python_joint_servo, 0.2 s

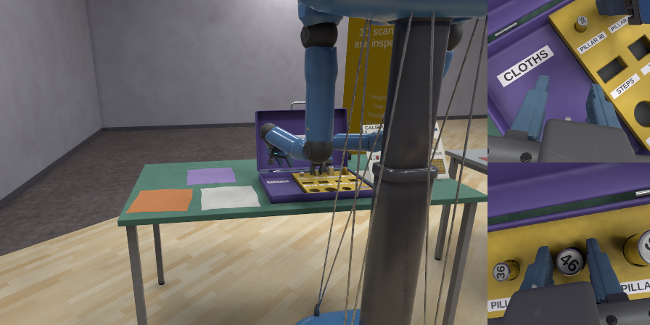R joints -35 11 70 -24 -54 46, 549 22 50, 58 -1 -82, -2 -100 0, 38. L joints 19 -10 107 36 -79 -66, 459 207 131, 45 -46 -76, -72 -70 0, 43. Torso joints 801. Base. Camera -1026 626 594, 95 -14 -29, -15 -99 -1
right.servo_j([-0.613, 0.196, 1.227, -0.427, -0.947, 0.798])
right.gripper.move(0.038)
left.servo_j([0.329, -0.172, 1.862, 0.636, -1.387, -1.152])
left.gripper.move(0.043)
torso.move(0.801)
base.move(0.000, 0.000, 0.000)

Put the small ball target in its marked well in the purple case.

right.servo_j([-0.623, 0.163, 1.323, -0.415, -1.012, 0.776])
left.servo_j([0.329, -0.174, 1.864, 0.636, -1.387, -1.152])
